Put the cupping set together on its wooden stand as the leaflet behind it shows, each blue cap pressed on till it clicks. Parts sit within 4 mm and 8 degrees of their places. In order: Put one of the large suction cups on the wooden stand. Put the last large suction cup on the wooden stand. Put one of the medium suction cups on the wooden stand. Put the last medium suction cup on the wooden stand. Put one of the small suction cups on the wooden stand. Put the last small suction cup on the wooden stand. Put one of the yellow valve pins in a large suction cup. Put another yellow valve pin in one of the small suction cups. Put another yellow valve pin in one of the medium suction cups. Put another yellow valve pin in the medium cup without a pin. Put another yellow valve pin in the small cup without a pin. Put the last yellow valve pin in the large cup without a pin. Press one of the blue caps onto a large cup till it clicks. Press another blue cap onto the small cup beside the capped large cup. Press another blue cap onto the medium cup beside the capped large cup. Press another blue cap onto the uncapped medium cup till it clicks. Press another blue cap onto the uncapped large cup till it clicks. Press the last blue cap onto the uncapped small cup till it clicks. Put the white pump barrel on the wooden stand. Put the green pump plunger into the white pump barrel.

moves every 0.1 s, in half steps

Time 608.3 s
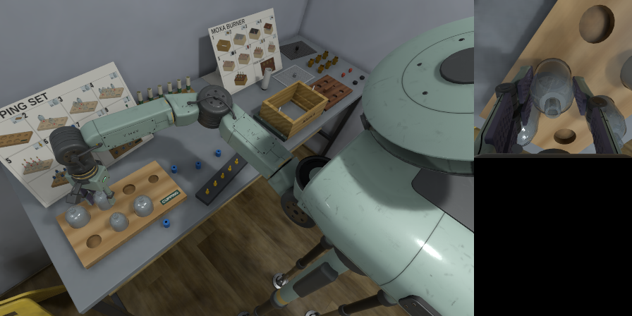C552 R415682343500600500599500485046e494621386

R500512500
R500512500
R502510500
hold
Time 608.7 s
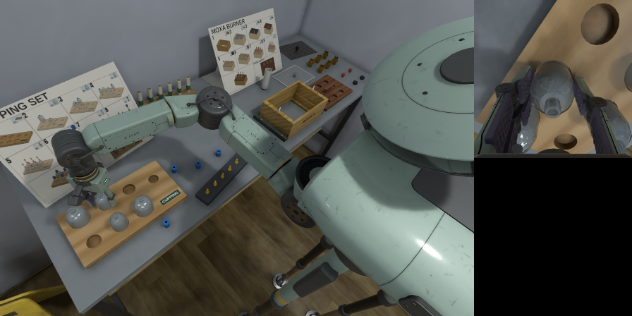C552 R415685343500600500599500485046e494623387

R500502500
hold
hold
R500502500500500500510
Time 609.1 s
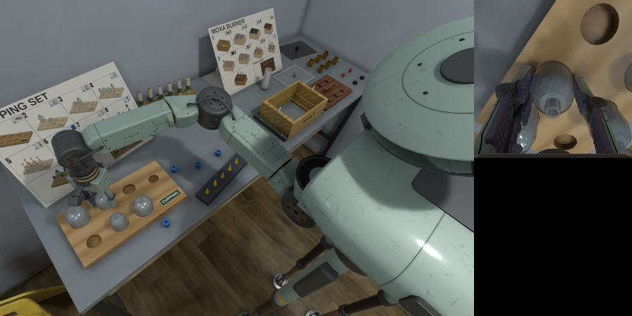C552 R415685343500600500599500485046e494623386

hold
hold
hold
hold
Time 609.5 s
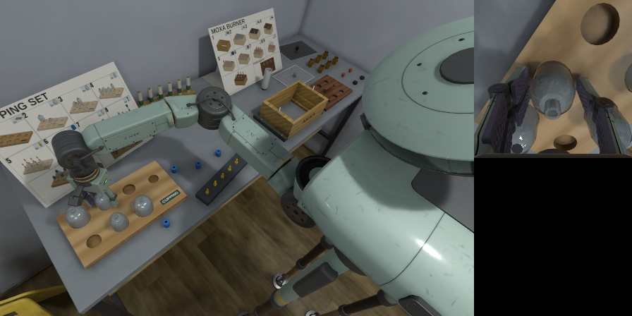C552 R415686343500600500599500485057e494623386

hold
R500488500
R500468500
R500442502
R502418502
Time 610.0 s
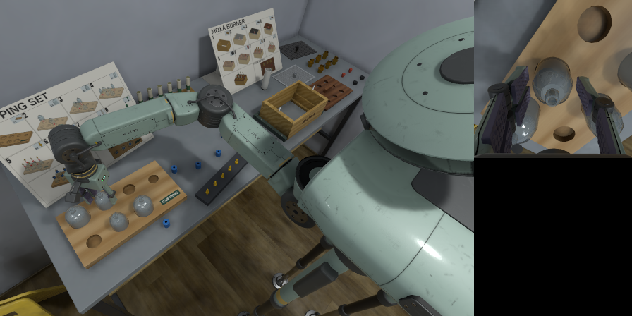C552 R415679343500600500599500485057e495620386

R513412517
R530430540500496500500
R546454565500492500496
R557476581500488500500
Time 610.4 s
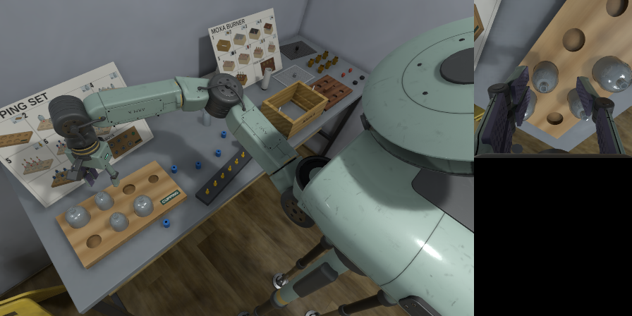C552 R421664351499600500599501487056e502612390

R561494587500488498500
R563502588500486498500
R565504590500486498500
R565502592500486498500
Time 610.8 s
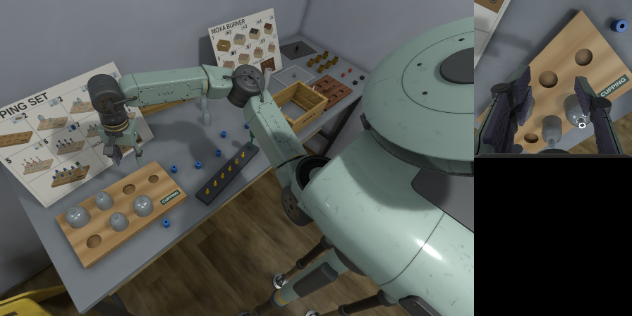C552 R434663370499600500600501497053e518613402

R566502594500484498500
R563502590502484500500
R565504590502484500500
R565502590500484498500
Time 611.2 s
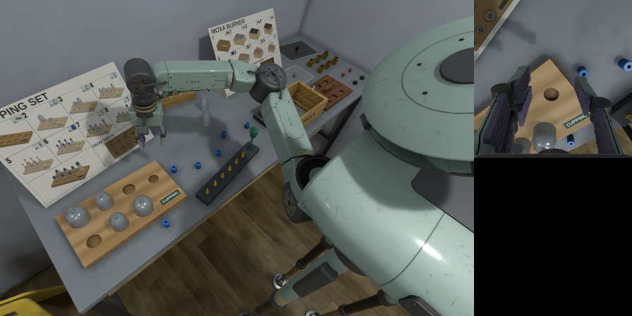C552 R448664390499600500600501509052e536615411

R563502588500484498500
R563502590500484498500
R567504592500484498500
R565504592500484500500
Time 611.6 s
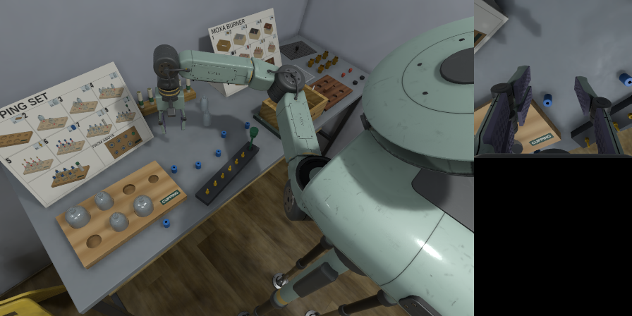C552 R462664409500600499598500521053e551618415

R565502592502484500500
R565502592502486498500
R563502588502488498500
R563504590500488500500
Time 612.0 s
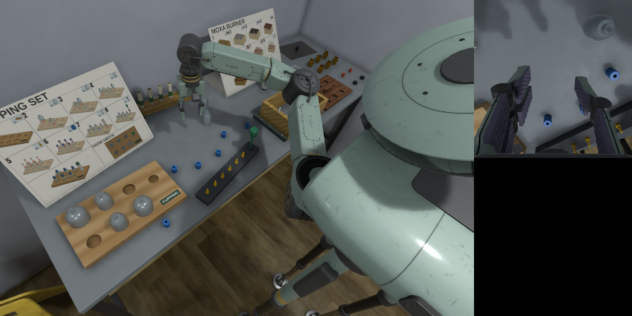C552 R476665429500600500595500532053e564621416

R561510587500488500500
R554522573502490500500
R537532552
R520536529
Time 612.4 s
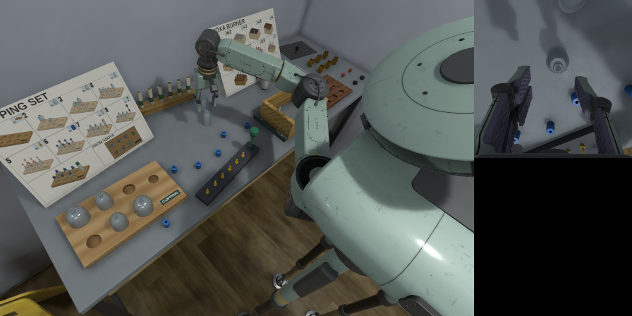C552 R487669445499600500592501538053e572625416

R507528510500500498500
hold
hold
hold
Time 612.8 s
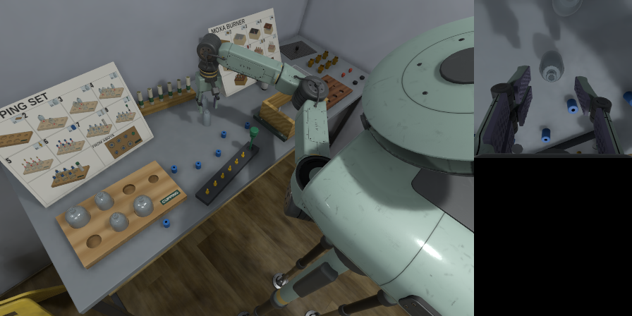C552 R488672446500600500592500538053e572626417

R496520502
R494544502
R496560502
R498560500
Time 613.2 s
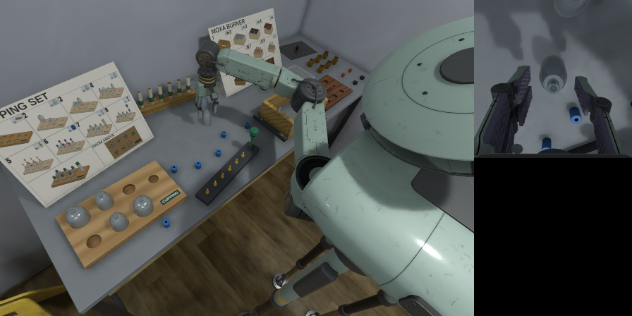C552 R487680446500600500592500538052e572630417

R500550500
R500534500
R500516500
R500506500
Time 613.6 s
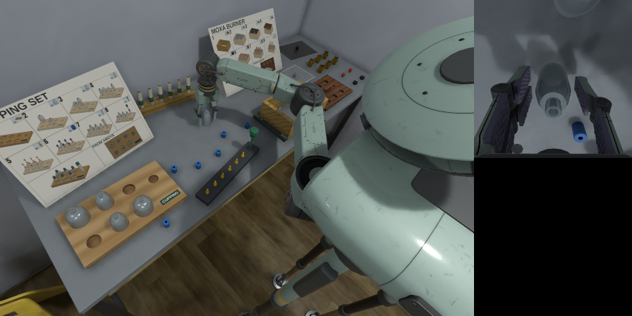C552 R487688446500600500592500538053e573634418

R500500500
hold
R500500500500500500479
hold
hold
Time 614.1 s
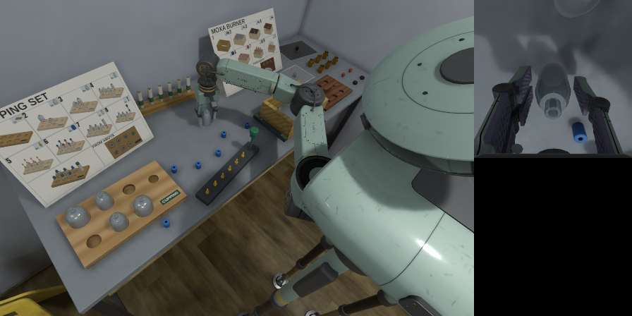C552 R487688446500600500592500538047e573634418

hold
hold
hold
R500496500
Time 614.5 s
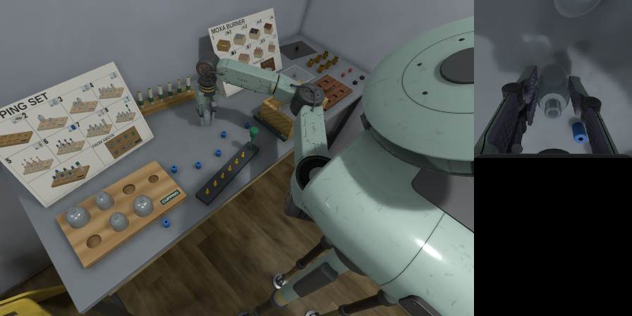C552 R487688446500600500592500538037e573634418

R498480498500500500493
R496460492500500502504
R486444473500498500500
R475438449500496500500
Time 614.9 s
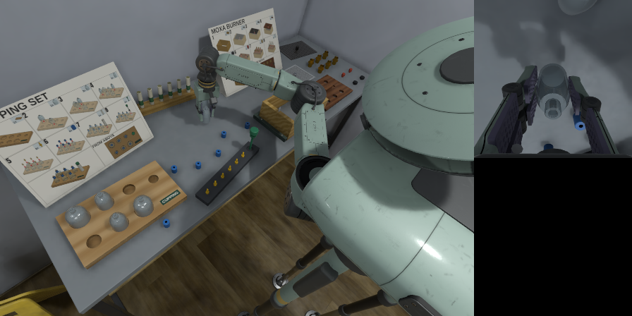C552 R486681444500600500592500539036e572630417

R460450426500494500500
R451468413500494500500
R446482405500494498500
R448486405498494500500
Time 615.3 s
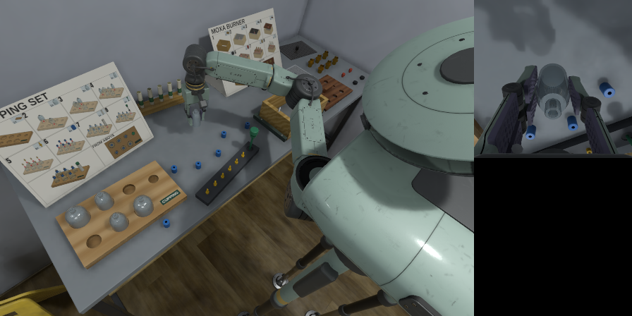C552 R476673426500600501590499543036e565625417

R448486401498492500500
R448486405498492500500
R448486405500492500500
R446486403500492500500
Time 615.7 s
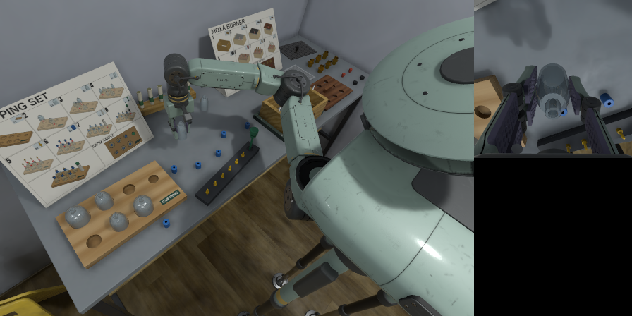C552 R465670406500600501588499548036e554622416

R448488403498490500500
R448488403498490502500
R449486407500490502500
R448486403500490500500
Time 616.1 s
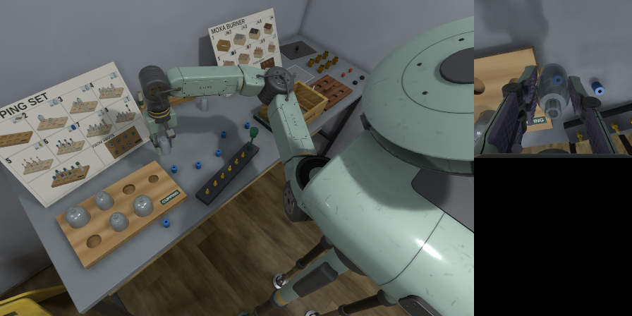C552 R454667385500600501584500554036e539619413

R446486401498490500500
R446486403498492500500
R449486407500492502500
R448488405500490502500
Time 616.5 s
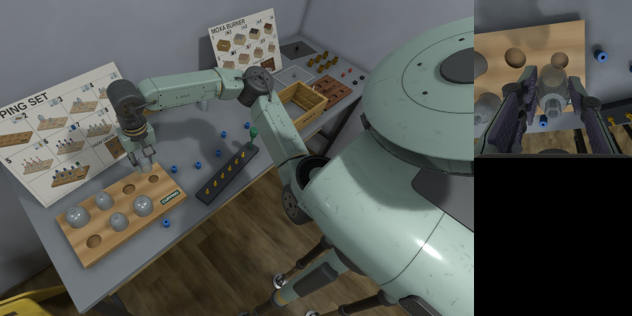C552 R443664364500600500580500559036e522616406

R449488407500490500500
R448486405498492500500
R448488401498492502500
R448492403500492502500
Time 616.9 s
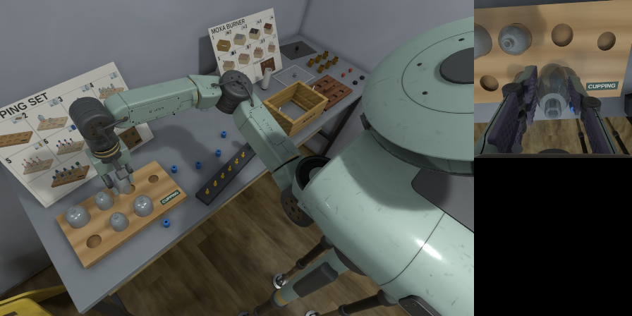C552 R432661343501600500576500565036e505614394

R449498407500492502500
R449508407500492502500
R451528411500494502500
R455546416500494502500
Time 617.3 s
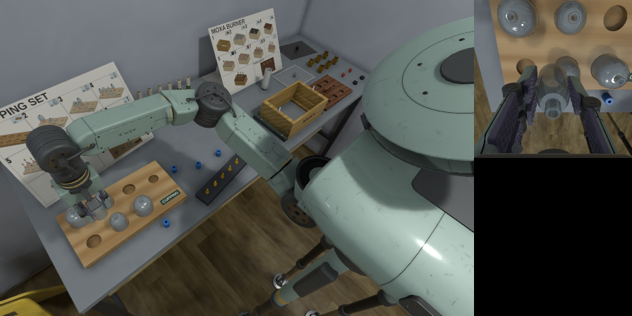C552 R421663323501600501573499569036e491615379

R466562438498494502500
R478570459
R489560483
R496544494500498500500
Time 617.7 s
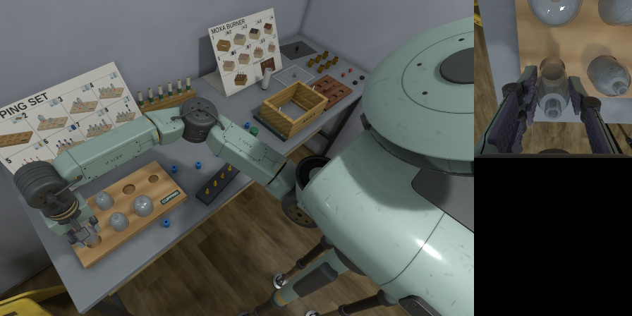C552 R415677313500600500571500571036e484622372

R500526500
R500512500
R500506500
R500504500
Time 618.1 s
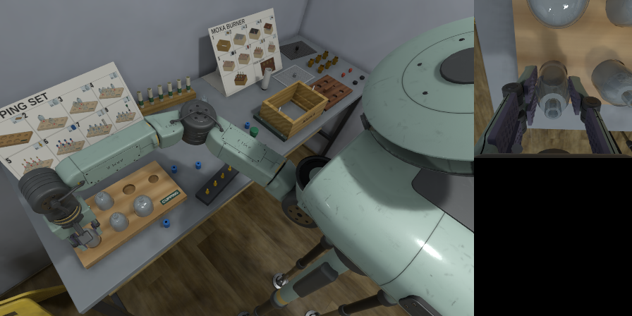C552 R415680313500600500570500571036e484624372

hold
hold
hold
R500502500
R500506502
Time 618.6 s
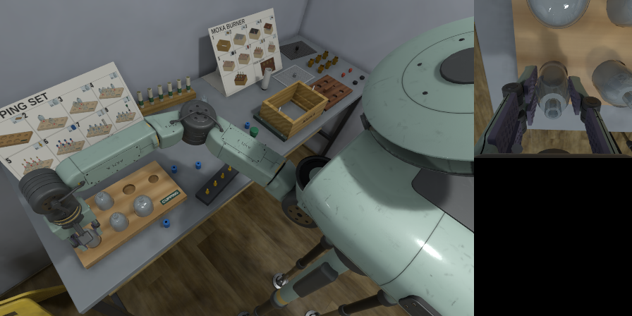C552 R415681313500600500570500571036e484624372

R500510502
R500512502
R500512500
R500510500
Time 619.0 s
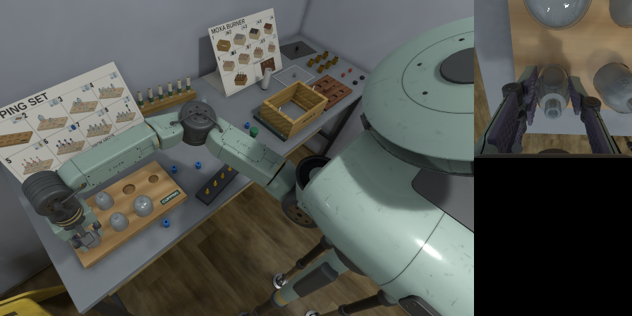C552 R415684314500600500570500571036e484625373

R500510500
R500510500
R500508500
hold
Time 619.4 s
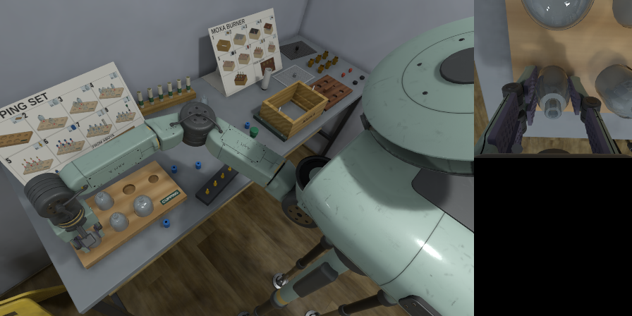C552 R415685314500600500570500571036e484626373

hold
R500502500500500500510
hold
hold
hold
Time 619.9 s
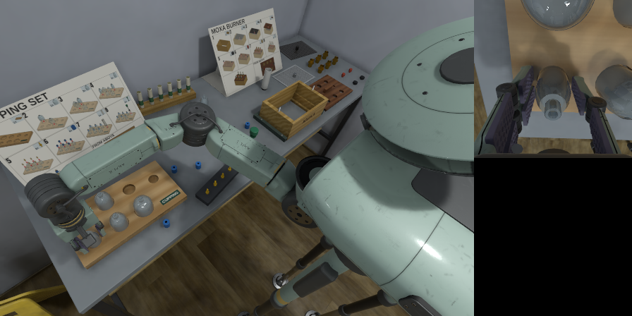C552 R415686314500600500570500571047e483626373

R500496500
R500480500
R500458500
R500430502
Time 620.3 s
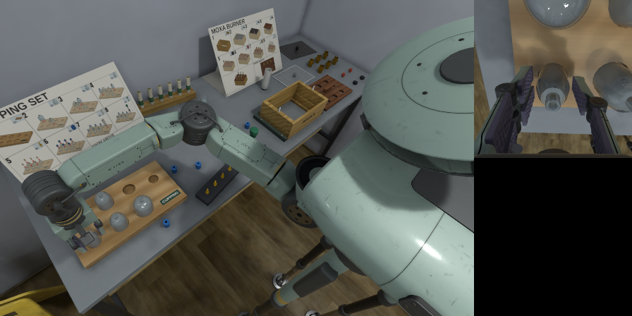C552 R415681314500600500570500571047e484624372

R502412508500502500506
R514420527
R523438553
R533462580500502500500
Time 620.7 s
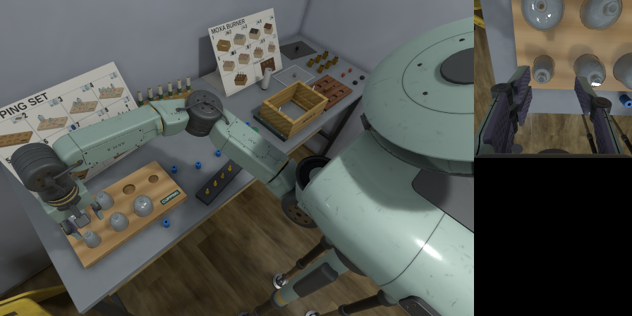C552 R418665319500600500571500571053e488616375

R542482594500504500500
R544496600
R544502602500504498500
R544504602500506498500
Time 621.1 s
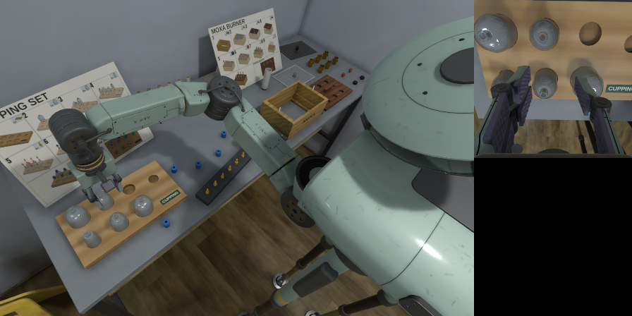C552 R427663340499600500573501569053e501615391

R544502602
R544502600502504498500
R544502600502506498500e569500546
R542502600e571500542
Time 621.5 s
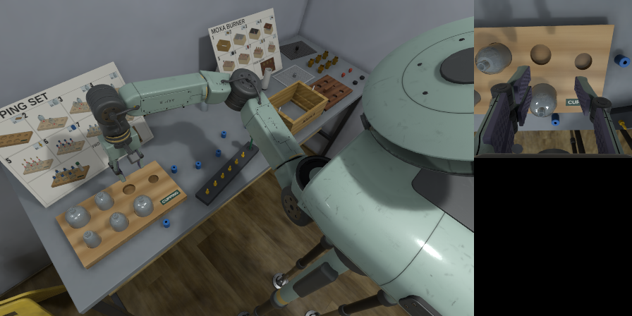C552 R437663362500600500575500566053e516616403

R542502598500504500500
R544502600500506500500
R544502600500506498500
R542502600500506498500
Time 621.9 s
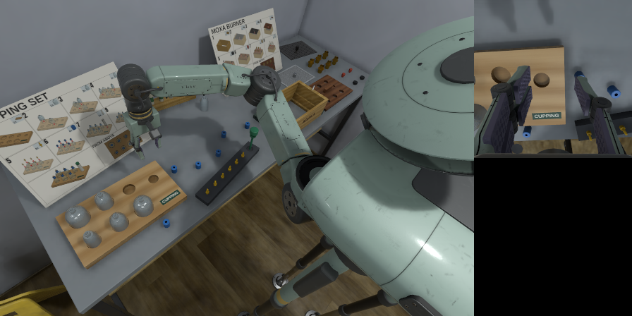C552 R446663383500600500578501563053e531618410

R542502600
R544502598502504500500
R544502600502506500500
R544502600500506500500
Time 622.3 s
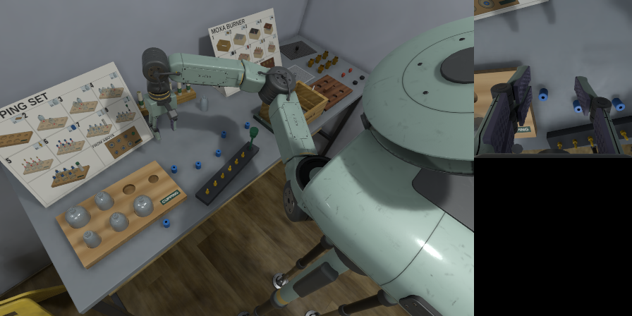C552 R455664404499600500580500560053e544620414

R544502602500506498500
R544502598502506498500
R544502600502506500500
R544502600
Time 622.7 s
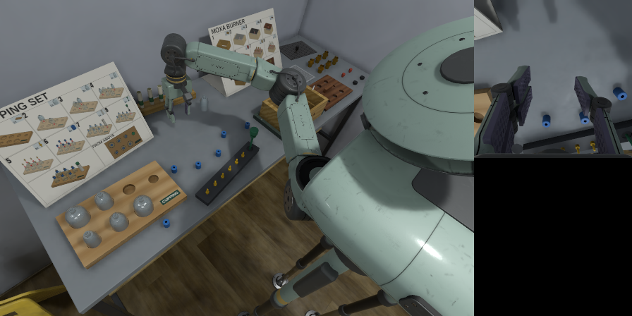C552 R463664424500600500582500557053e553621416

R544502600500504500500
R542502598502504500500
R544502602502504500500
R542502598502504500500
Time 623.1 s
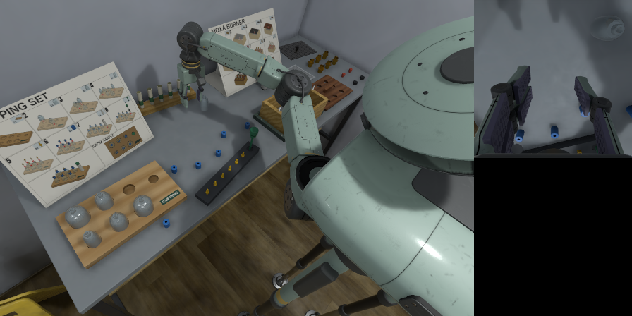C552 R474665448500600500584501555053e557623417

R542504598502504500500
R537516588502504500500
R530528572
R517534543
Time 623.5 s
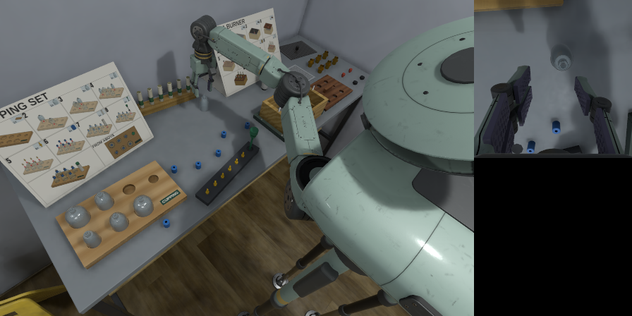C552 R482667465500600499585501552053e556625417

R505530518
R500520504
hold
hold
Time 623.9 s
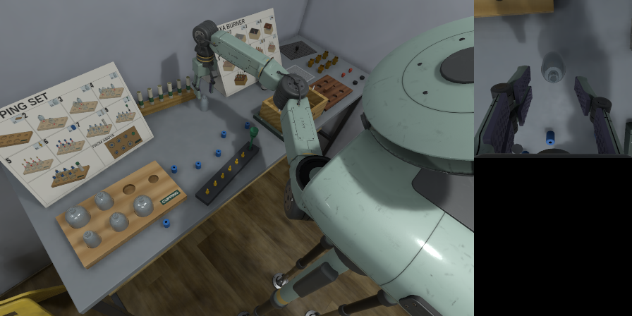C552 R483672469500600500585500552053e556627417

hold
hold
R500520502
R500544502
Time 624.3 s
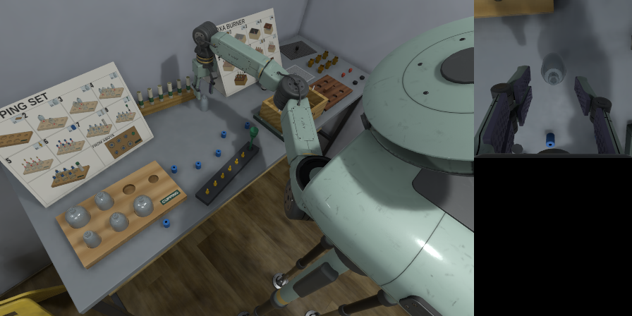C552 R483675469500600501585500552053e556627418

R500562502
R500564500
R500550500
R500534500
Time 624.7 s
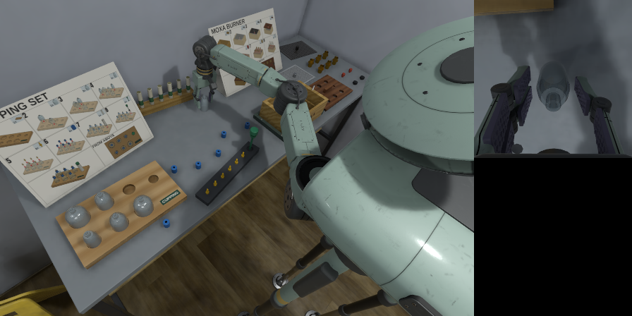C552 R483687469500600500585500552053e558634418

R500516500
R500506500
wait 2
R500500500500500500479
hold
